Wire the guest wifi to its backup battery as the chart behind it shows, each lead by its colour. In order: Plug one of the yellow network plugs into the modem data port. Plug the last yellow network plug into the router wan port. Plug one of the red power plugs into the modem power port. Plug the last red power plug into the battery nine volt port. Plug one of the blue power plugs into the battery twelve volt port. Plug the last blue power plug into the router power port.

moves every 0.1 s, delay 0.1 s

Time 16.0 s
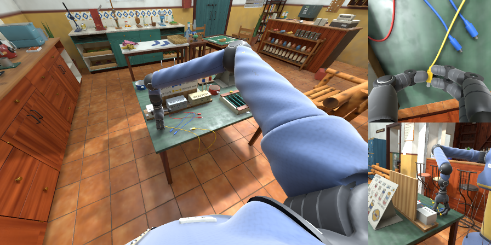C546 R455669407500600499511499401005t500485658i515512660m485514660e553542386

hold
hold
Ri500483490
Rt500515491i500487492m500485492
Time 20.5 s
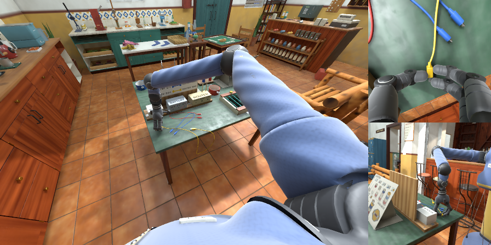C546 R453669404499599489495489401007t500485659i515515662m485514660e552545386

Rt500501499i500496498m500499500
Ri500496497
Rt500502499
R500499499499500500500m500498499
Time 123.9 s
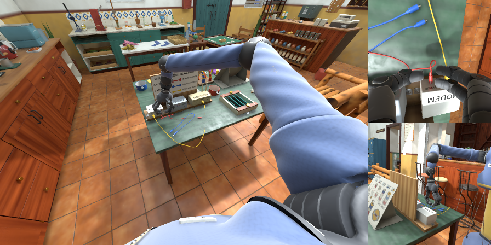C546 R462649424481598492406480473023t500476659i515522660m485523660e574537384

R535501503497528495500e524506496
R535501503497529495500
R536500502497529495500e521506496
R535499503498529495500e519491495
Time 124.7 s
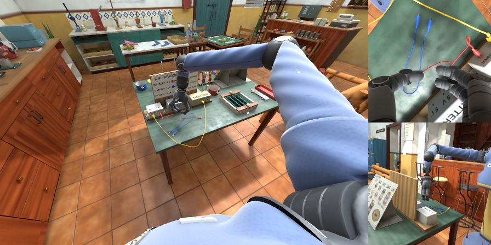C546 R493651427490599497418493557023t500476659i515522660m485523660e595535379

R535500503500529496500
R535500502500529496500
R535500502500529497500e522503492
R536501503501529497500e517491492
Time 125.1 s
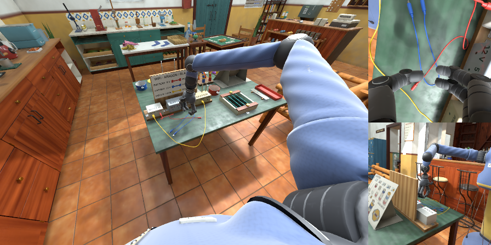C546 R509652429494600500450497586023t500476659i515522660m485523660e605534375

R535501503501528497500e517493492
R531501502501526497500e517502493
R526509501501522498500e513508495
R519516501501516498500e508514498
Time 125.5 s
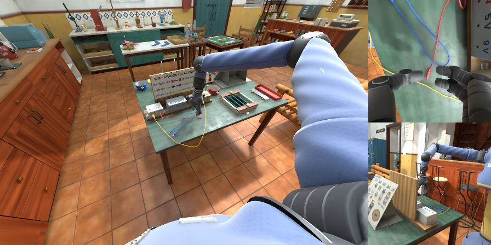C546 R524653430498600503489497599023t500476659i515522660m485523660e612533371

R510517500500508499500e501513501
R502513499500503499500e498509502
R499507498
R499501499
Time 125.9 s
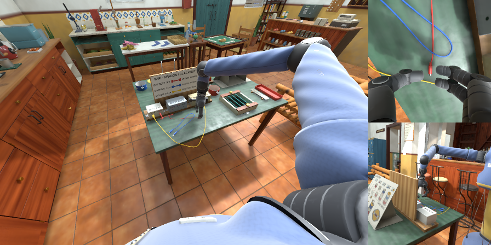C546 R528661430500600503501497600023t500476659i515522660m485523660e612537371

hold
hold
R499503500501499500500
R498508501501498500500m500499500
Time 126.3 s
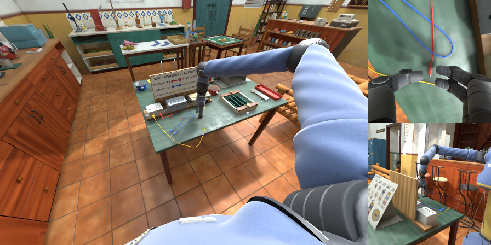C546 R528661431500600504500496600023t500476659i515522660m485523660e612537372

R498514501500498500500
R498519501500498501500
R499519500
R500515499
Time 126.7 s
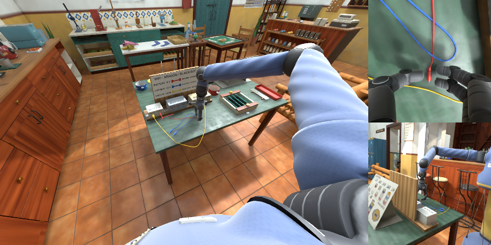C546 R528670432499600503497497600023t500476659i515522660m485522660e611542372

R499508499
R499503499e498502501
hold
hold
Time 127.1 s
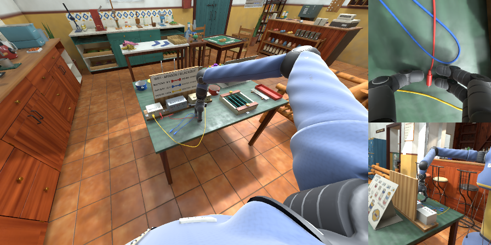C546 R528671432499600504497496600023t500477658i515522660m485522660e611542373

hold
Rt500504500i500496500m500496500
Ri500495500m500495500
Rt500504500i500495500m500495500
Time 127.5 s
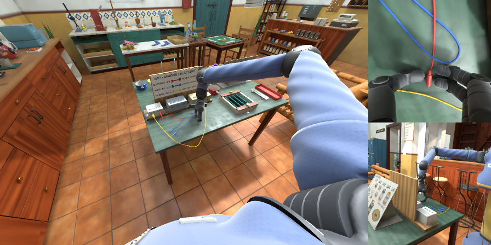C546 R528672432499600504497496600017t500479658i515519660m485519660e611542373

Rt500503500i500495500m500495500
Rt500503501i500495500m500495500
Ri500495500m500495500
Rt500503500i500495500m500495500
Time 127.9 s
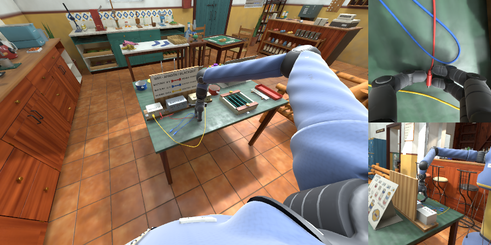C546 R528672432499600504497496600008t500483659i515514660m485514660e611542373

Rt500504500i500495500m500495500
R500500499t500499500i500495500m500500499
Ri500494500
Ri500494499m500501499
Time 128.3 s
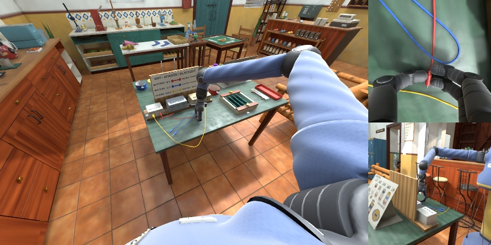C546 R528672432499600504497496600006t500483659i515510661m485513660e611542373

Ri500494499
Rt500501500i500499499
Rt500509496i500494496m500494497
Rt500516491i500488492m500488493
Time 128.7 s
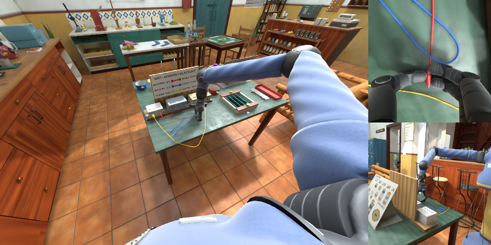C546 R528672432499600504497496600005t500483658i515508660m485513660e611542373

Rt500520487i500483489m500483490
Rt500518489i500484490m500485491
Rt500516491i500485491m500486493
hold
